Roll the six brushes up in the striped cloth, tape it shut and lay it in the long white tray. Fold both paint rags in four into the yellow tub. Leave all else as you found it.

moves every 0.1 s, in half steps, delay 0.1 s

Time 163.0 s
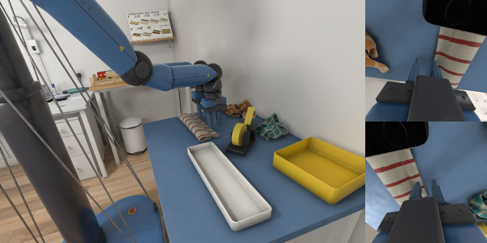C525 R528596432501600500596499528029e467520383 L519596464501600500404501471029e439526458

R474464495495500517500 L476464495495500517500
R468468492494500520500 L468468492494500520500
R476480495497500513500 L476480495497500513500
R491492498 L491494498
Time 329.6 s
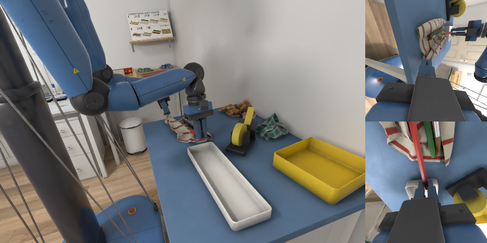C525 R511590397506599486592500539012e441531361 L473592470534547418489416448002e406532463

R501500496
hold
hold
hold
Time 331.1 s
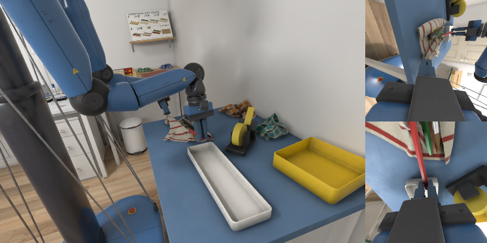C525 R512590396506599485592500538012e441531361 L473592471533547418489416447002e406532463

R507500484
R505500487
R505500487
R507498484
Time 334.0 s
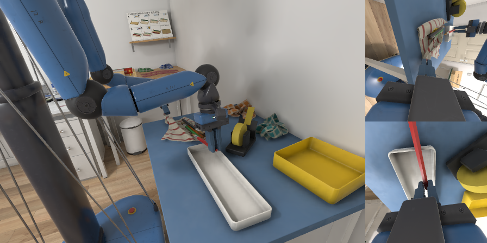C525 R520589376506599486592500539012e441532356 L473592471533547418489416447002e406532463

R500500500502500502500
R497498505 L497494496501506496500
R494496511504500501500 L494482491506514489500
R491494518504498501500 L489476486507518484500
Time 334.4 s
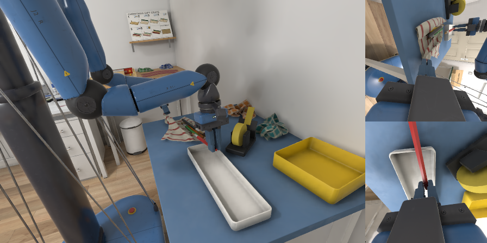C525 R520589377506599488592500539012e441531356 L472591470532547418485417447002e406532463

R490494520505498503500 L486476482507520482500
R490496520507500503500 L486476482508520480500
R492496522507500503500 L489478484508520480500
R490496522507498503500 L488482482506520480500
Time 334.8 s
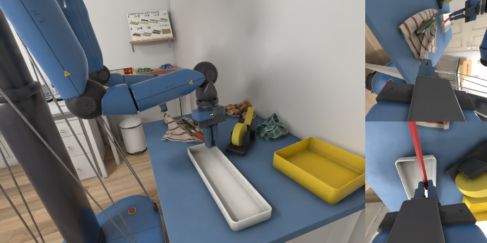C525 R518588381504600492592500539012e441532357 L470585466526548416466424445002e403533460

R490496522507498503500 L488486482506520480500
R490498522 L486488482507520482500
R491500524504500501500 L486492482507518482500
R491500524504498501500 L486496482505518483500
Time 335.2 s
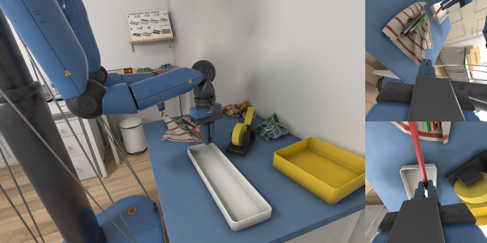C525 R516587386502600496591500540012e441532357 L467582462520550416447433448002e401533457

R489500525502498502500 L486496482503516483500
R489500527 L488496480501516485500
R491500528 L487496478501516485500
R491502528502498502500 L486498480503516483500
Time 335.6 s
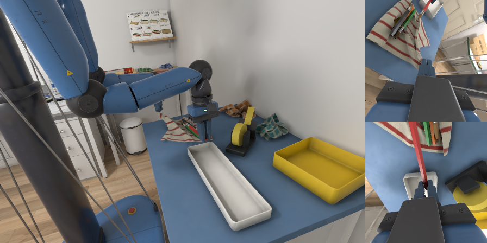C525 R513588392502600497591500541012e441531358 L464582458515549414433441454002e399533455

R490502529 L486498480503514483500
R490502529 L485496478501514485500
R490502529502498500500 L485498478501516485500
R488504529 L485498478503516483500
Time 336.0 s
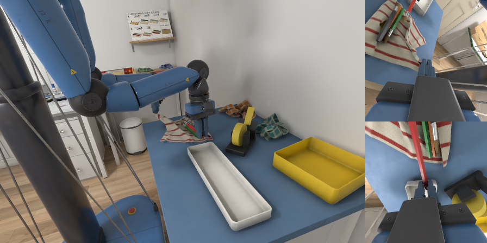C525 R511588399501600498591500542012e441531360 L461581453512549414422451462002e396533453

R488504531 L485498478503514483500
R490504533502500502500 L483498477501514485500
R490506533502498502500 L483498477501516485500
R491504526 L488500482502512487500
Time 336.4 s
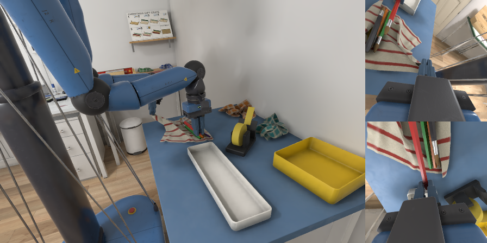C525 R509589406501600499590500543012e442531361 L458581448507550413412462471002e393533451

hold
hold
hold
hold
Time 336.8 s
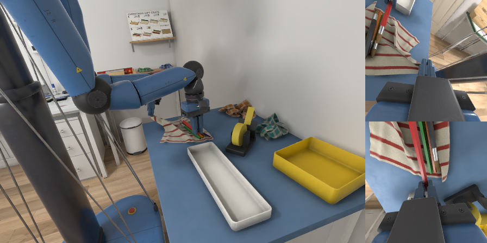C525 R508590408501600500590500544012e442531362 L457581447506550414410466474002e392532450

R496504511
R490508522500498500500
R489508525
R490508520500498500500
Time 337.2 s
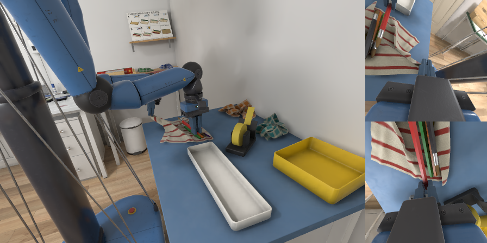C525 R507591411500600499590500544012e443531363 L457581447506550414410465474002e392533450

R491508518
R493508516500498500500
R496508511
R497508507
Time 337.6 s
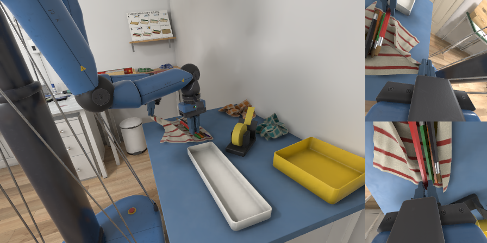C525 R505593415501600499589500546012e443530365 L457581447506550414410465473002e392533450

R497508507
R497510507
R499510504498500498500
R500508500
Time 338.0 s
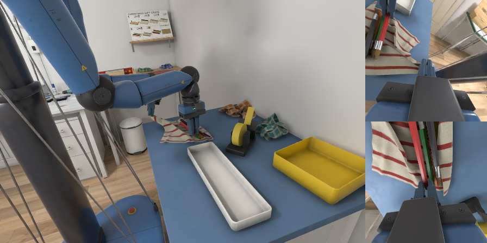C525 R504595416501600499589500546012e443530365 L457581447506550414410465474002e392533450

R500504500
hold
R500500500
hold
R500500500500500500510
hold
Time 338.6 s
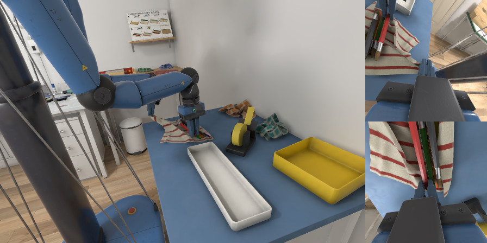C525 R504596416501600498589500546012e443530366 L457581447506550414410465474002e392533450

hold
hold
hold
hold
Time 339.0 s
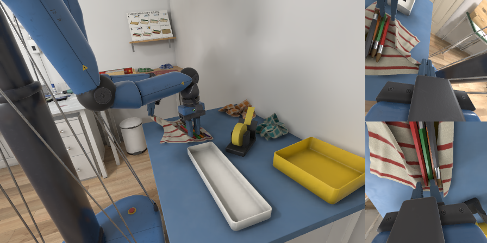C525 R504596417501600498589500546022e443530366 L457581447506550414410465474002e392533450

R501490494
R504480489502500502500
R507484486
R509490486502500500491
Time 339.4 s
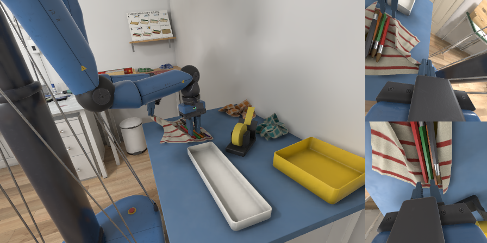C525 R505593415501600499589500546022e443530365 L457581447506550413410465474002e392533450

R517496482
R524502479500500500486
R530504478
R531504480500500500478
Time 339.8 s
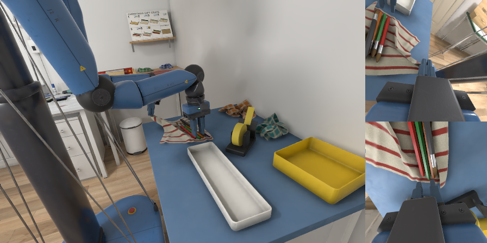C525 R509593411501600500589499545015e444530364 L457581447506550414410466473002e392533450

R523504485
R514508491
R508514498
R502520502
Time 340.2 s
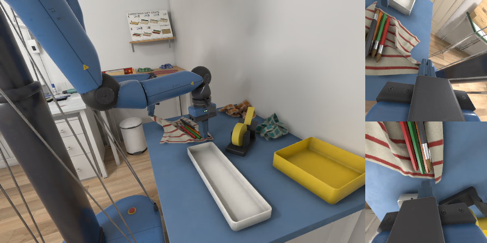C525 R514595408501600500589499545000e447530364 L457581447506550414410465473002e392533450

R500522502
R501518504
R497510507
R495504507
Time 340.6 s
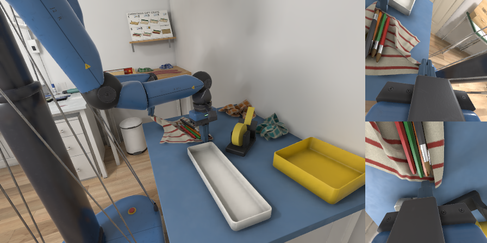C525 R514599409501600500589499546000e448529365 L457581447506550414410465473002e392533450

R494500511
R493500514
R491500516
R493500514
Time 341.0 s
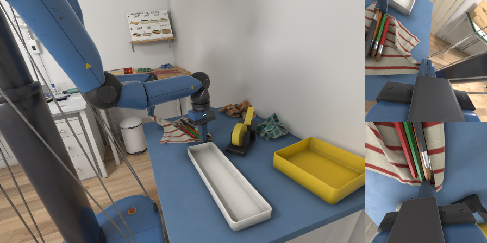C525 R513600411501600500589499545000e448529366 L457581447506550414410465474002e392533450

R496498509
R498496502
R501490496
R504484489500500500510
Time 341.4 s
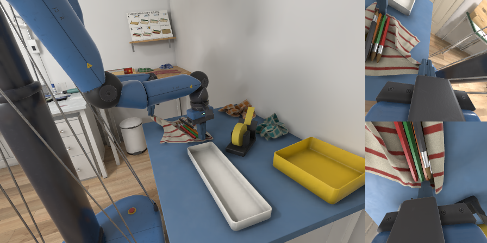C525 R512599413501600500589499545000e448529366 L457581447506550414410465474002e392533450

R503478487500502502507
R500476488502506502511
R490474490504510501500
R477472488507514503515
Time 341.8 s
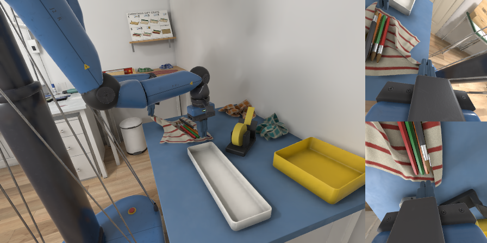C525 R512594410500600501590499543004e447529365 L457581447506550413410465474002e392533450

R465470487509518502500
R452468483507518503522
R441464481507516503500
R442464485507514503500
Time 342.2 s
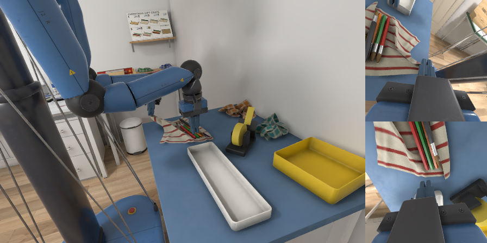C525 R504587407499600507595499531006e439532360 L457581447506550413410465474002e392533450

R463478491505510503500
R487494497
L500500500
hold
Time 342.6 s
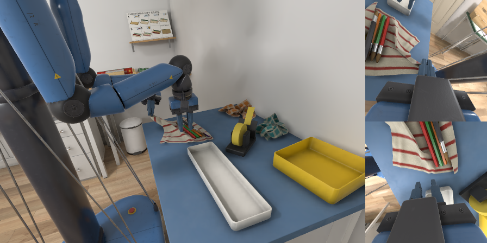C525 R497583405498599510597499525026e432533355 L457581447506550414410466473002e392533450

hold
hold
R474502511498506500500
R449506523496514499500
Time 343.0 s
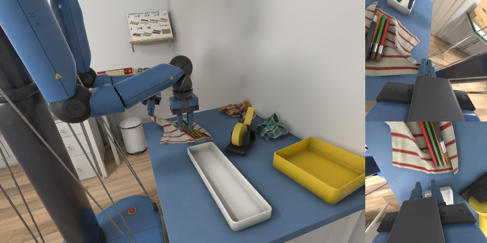C525 R496583406498599510597500524026e432533355 L457581447506550414410465474002e392532450

R444510524496518499500
R449510523496518499500
R455512519496518501500
R461512518496518501503
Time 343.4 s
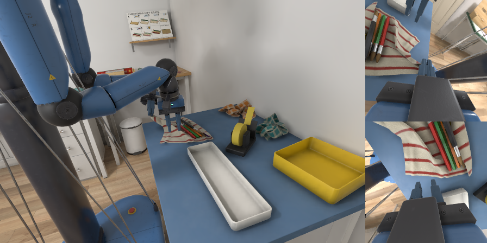C525 R484586411500600506599499511026e427533352 L456581447506550414410466474002e392532450

R466514515496516499500
R470516514496514499500
R476518513496514501500
R480520512498512500503
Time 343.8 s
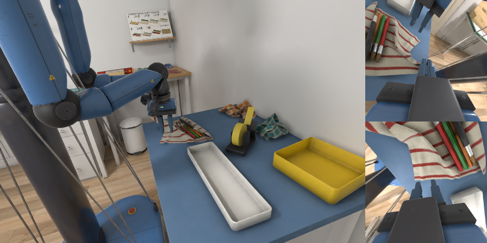C525 R477589414501600502600499499027e426533351 L457581447506550414410465474002e392532450

R484522511498508500500
R486524509498508500500
R491522506498508500500
R492522502498506500500
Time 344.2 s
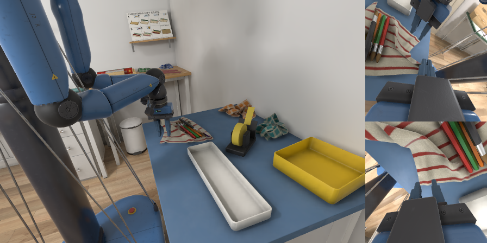C525 R474594416501600501600499491029e426533351 L457581447506550414410465473002e392532450

R496520501498504500500
R500516500
R500514500
R500514500
